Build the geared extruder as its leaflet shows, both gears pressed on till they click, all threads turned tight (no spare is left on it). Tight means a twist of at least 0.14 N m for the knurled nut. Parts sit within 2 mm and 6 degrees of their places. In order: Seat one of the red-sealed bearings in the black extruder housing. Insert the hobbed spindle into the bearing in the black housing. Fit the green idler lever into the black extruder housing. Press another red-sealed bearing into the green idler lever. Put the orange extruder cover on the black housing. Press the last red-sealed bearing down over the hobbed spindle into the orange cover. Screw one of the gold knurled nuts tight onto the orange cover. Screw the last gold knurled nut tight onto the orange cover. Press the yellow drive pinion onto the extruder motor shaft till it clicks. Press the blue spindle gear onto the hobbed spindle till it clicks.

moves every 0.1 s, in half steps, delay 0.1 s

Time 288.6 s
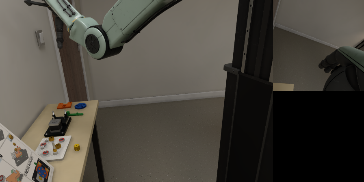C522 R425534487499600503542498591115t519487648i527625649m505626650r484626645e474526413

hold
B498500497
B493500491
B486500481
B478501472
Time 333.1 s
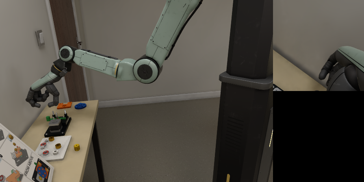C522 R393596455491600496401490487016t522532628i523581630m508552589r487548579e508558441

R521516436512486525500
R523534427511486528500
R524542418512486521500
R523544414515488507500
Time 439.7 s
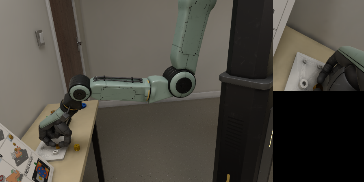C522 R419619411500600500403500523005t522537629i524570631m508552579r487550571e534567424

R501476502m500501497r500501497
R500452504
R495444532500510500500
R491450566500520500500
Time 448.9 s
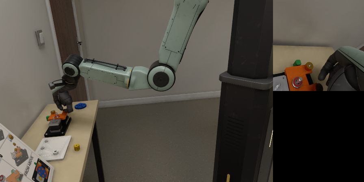C522 R410609463500600500428500570014t522532630i523578630m508552590r487549579e518562433

R530500467t501505497
R541500467t500502499
R521498492t498499501
R510500515i500496498
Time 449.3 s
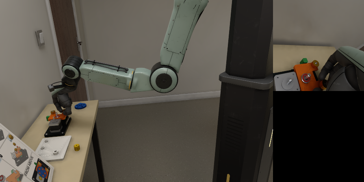C522 R413609458499600500428500570012t524536628i523582632m508552590r487549579e523564431

R519502527i501494498
R528502522
R530500506i501493498
R507500512i501492497
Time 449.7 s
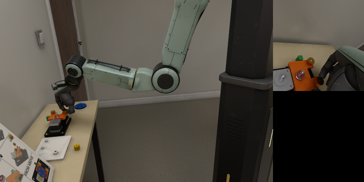C522 R415609462500600500429500570013t522535629i523582632m508552590r487549579e525565432

R467502536i501491497
R459500533
R481500507i500501500
R491500488i499503501
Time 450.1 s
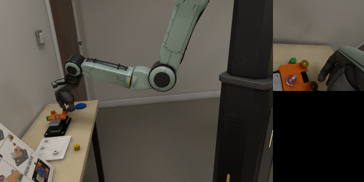C522 R412609466501600500429501570013t520531630i524574629m508552590r487549579e521563433

R483500479t503504499i499504501
R472500483t504503499
R468500495t505503498
R485500499
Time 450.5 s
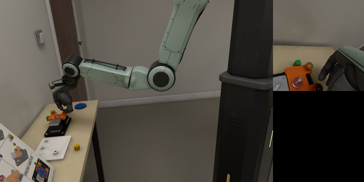C522 R410609463500600500428500570014t521532630i523578630m508552590r487549579e519563433

R512500491t501505497
R523500487
R514498491t499502499
Rt498499500
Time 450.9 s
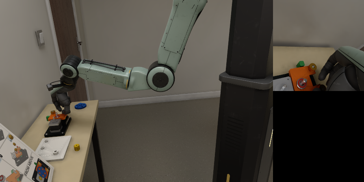C522 R411609461500600500429500570010t525536628i523578630m508552590r487549579e520563432

Rt498498501
hold
hold
hold
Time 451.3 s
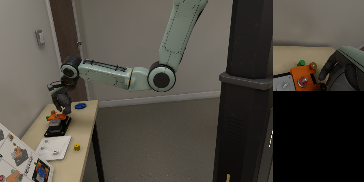C522 R411609461500600500429500570011t523535628i523578630m508552590r487549579e520563432

R502498499
hold
hold
hold
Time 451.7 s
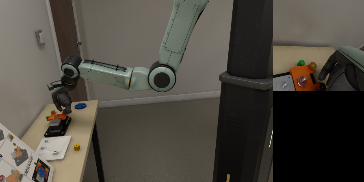C522 R411609461500600500429500570011t523535628i523578630m508552590r487549579e520563432

hold
R513500484
R522500474
R515500490
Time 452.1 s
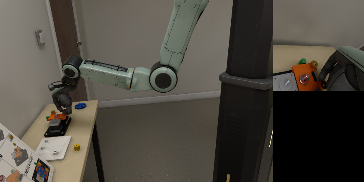C522 R413609459500600500429500570013t523535628i523581631m508552590r487549579e522564431

R508502510i501494498
R514504520i501492498
R524502523i501493498
R530502512i501492498
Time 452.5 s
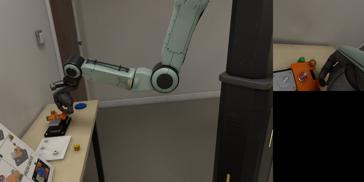C522 R415609461500600500428500570013t522535628i523582631m508552590r487549579e524564432

R524502501i501492498
R490502519i501491497
R459502539i501492497
R465500526
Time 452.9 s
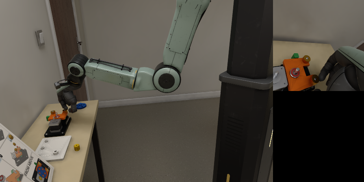C522 R415609465500600500429500570010t522535628i524575629m508552590r487549579e525564432

R488500496i499503501
R488500481
R479500478t504502499i499504501
R472500487t505502499
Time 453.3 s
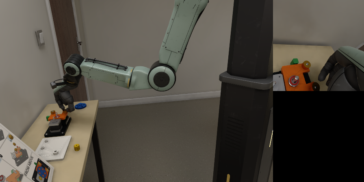C522 R411609464500600500428500570012t519533630i523577630m508552590r487549579e520563433

R475500497
R505502481t503504498
R536502460
R533498475t499501499
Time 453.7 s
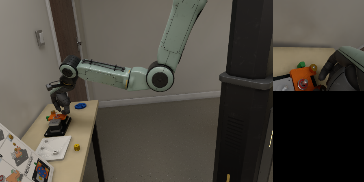C522 R412609459500600500429500570011t525536628i523579630m508552590r487549579e522564431

R515496505t498499500
R515502522
R523502527i500494498
R531500514i500493498
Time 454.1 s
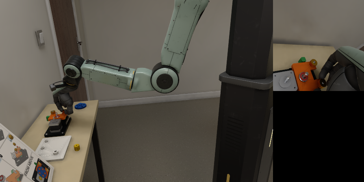C522 R415609461500600500428500570013t523535628i523582631m508552590r487549579e524564432

R525500503i501493498
R491500521i501492498
R457502540i501493497
R465500526i500498499
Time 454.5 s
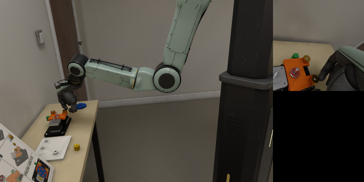C522 R415609465500600500429500570010t523535628i524576630m508552590r487549579e525564432

R490500497t500501500i500502500
R488500481i499503501
R478500476t504502499
R471500485
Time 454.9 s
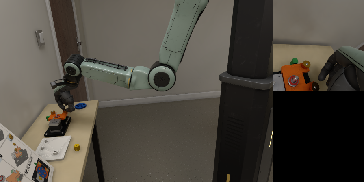C522 R411609464500600500428500570012t519533629i523577630m508552590r487549579e520563433

R474500495t505502499
R505502481t503503498
R537502462t501504498
R534500476t499501499
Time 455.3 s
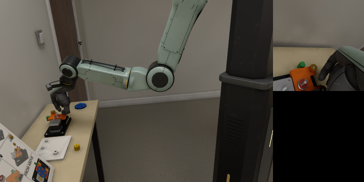C522 R412609459500600500429500570011t524535628i523578630m508552590r487549579e522564431

R514498503t498499500
R514502520
R525502527t499499501i500495498
R532500516i501494498
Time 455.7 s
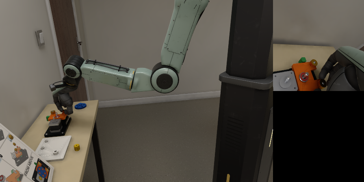C522 R414609460500600500428500570013t523535628i523582632m508552590r487549579e523564431

R525500503i501493498
R491500521
R459502539i501493498
R467502525i500498499
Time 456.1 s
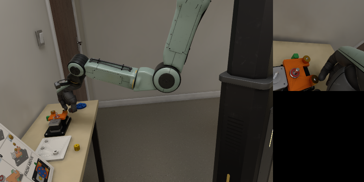C522 R415609465500600500429500570011t522534629i524576630m508552590r487549579e525564432

R490502497i500502501
R491500482
R479500478t503503499
R471498485t505502498i500501500
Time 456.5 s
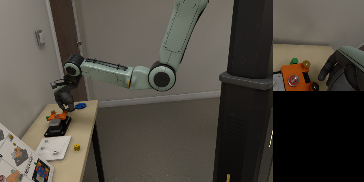C522 R412609464500600500429500570012t518533630i524577631m508552590r487549579e520563433

R473500491
R501500476t507504497
R530500461t505505497
R529502476t500501500
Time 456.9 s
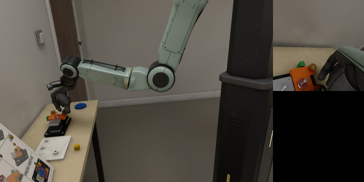C522 R412609458500600500429500570011t525536628i524579631m508552590r487549579e522564431

R513498506t498499501
R516502520
R525502525i499496498
R533502519i499495498
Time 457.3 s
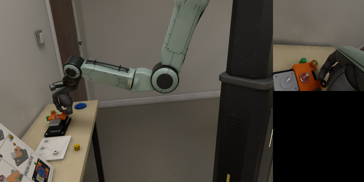C522 R413609459499600500428500569013t523535628i524582632m508552590r487549579e523564431

R533502513i499494498
R497504525i500492498
R461504538
R464502522i500499500
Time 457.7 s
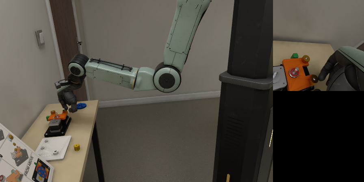C522 R413609466500600500429500570010t523535629i524576630m508552590r487549579e522564433

R488502496i500502500
R489500483i500503501
R479500478t504502499
R471498485t505502499
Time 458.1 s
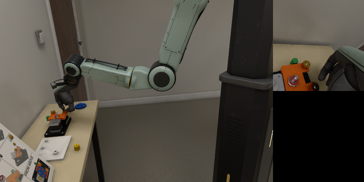C522 R412609465501600500429500570013t517533630i524578631m508552590r487549579e520563433

R471500492t508503498
R488500490t508505497
R510502488500500500500
R521502494500490500500t501503499
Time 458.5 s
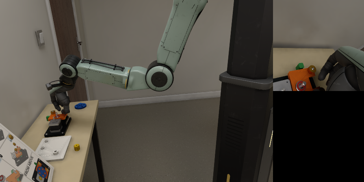C522 R410609461500600500428500570010t525536628i524578631m508552590r487549579e520563432

R517498504500478500500t498499501
R512498508500472500500t497498501
R505500507500472500500
R501502504500474500500
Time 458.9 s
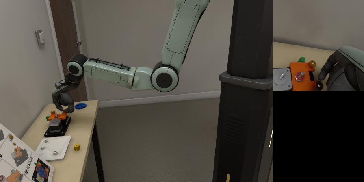C522 R413609463500600500418500557011t523535629i524578631m508552590r487549579e523564433

R501500502498472501500
R501498502498472501500
R500498500500476500500
R500500500500486500500
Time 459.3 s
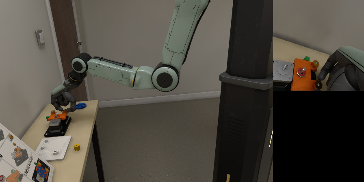C522 R413609463500600500408500538012t523535629i524578631m508552590r487549579e525564434

hold
hold
R500500500500500500500
hold
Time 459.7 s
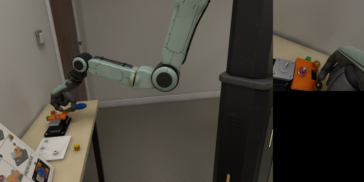C522 R413609463500600500406500534012t523535629i524578631m508552590r487549579e525564435

Rt500502500i500498500
Rt499505500i500495500
Ri500495500
Rt500503500i501495500
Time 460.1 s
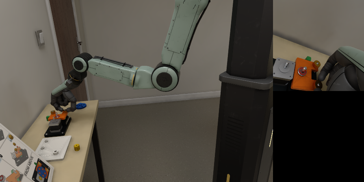C522 R412609463500600500406500534007t522538629i524575631m508552590r487549579e525564435

Rt500497500i500499499
Rt501506496i501491495m500500498r500500498
Rt502516492i503483490m500499496r500500496
Rt503522488i505478486
Rt503521489i504479487m500500496r500500497
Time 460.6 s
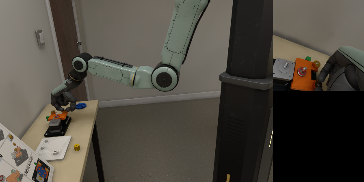C522 R412609463500600500406500534003t522540627i524572630m508552586r487549576e525564435

Rt503522488i505477486m500500496r500500497
Rm500500496r500500497
Rm500500496r500501497
Rm500500496r500501497
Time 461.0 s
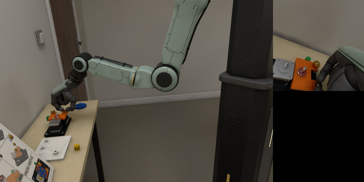C522 R412609463500600500406500534003t522540628i524572630m508552582r487549573e525564435

R502502499500502500500
R502502499500514500500m500501497r500501497
R501502497500528500500
R502502499500534500500
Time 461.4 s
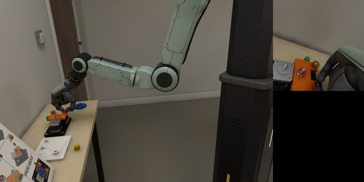C522 R412609463500600500410500544003t520540628i524572631m508553577r487550569e524564434

R502502499500536500500m500501499r499501499
R502502499500538500500
R502502499502536499500
R502502499502536499500
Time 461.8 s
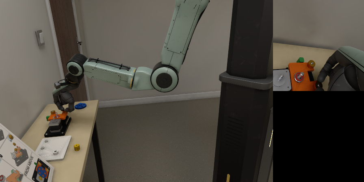C522 R413609463500600500426500567004t519540628i524572630m508554576r486551568e522564432

R504502499500536500500
R504502500499536498500t508522488
R504502499499536498500
R504502499500536500500
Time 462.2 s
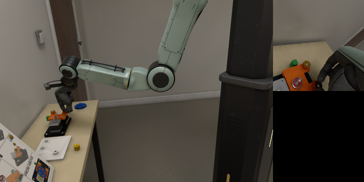C522 R413609463500600500444500583003t518540628i524572630m508554576r486551568e519563431

R503504497502536499500
R503504497501538497500
R501504497499534498500
R499504498500520500500t510522487
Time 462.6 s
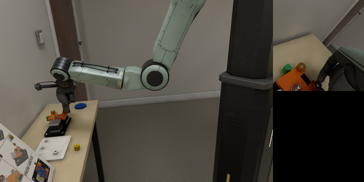C522 R413609463500600500471500596003t517540628i524571630m508554576r486551568e512560430

R499502496500508500500
hold
hold
Rt505512494i502488494
Rt500500499i500499500
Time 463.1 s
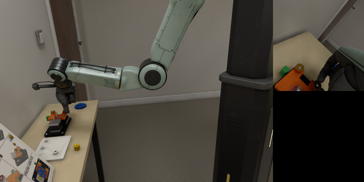C522 R414609463500600500474500597003t517540628i524571630m508554576r486551568e511560430

Rt500499500i500501500
hold
R499500498t500498500i500501500
Rt500498500i500501500
Rt500495500i499505500m500500501r500500501
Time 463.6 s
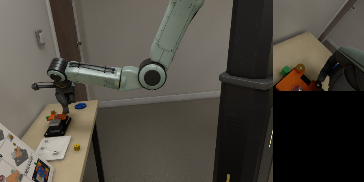C522 R413609462500600500474500597005t517539628i524573630m508554576r486551568e511560430

R500502500500490500500t502496501i499506500m500499506r500498505
R498502501500476500500t504497501m500500507r501499506
R499502503500468500500i500501500m500500507r501499507
R499500503500464500500t503500500i500499500m500500507r500499506
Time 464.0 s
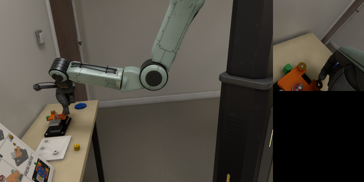C522 R413609462500600500466500594012t519535628i523579630m508553581r486550572e513561430

R500500500500464500500m500499506r500499505
R498498501500466500500t501500500r500499503
R499500503498466501500
R499500503499464503500
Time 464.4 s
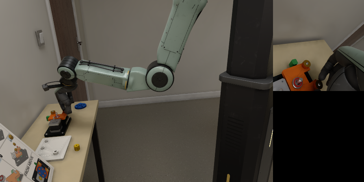C522 R413609463501600500441500581011t522535628i523578630m508552589r487549579e519563431

R501500502501464502500
R500500500500466500500
R498500501498466501500
R498500501498466501500
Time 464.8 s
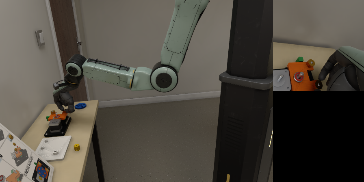C522 R413609463501600500421500562011t522535629i523578630m508552589r487548579e523564433

R500500500500466500500
R500500500501466502500
R500500500499474503500
hold
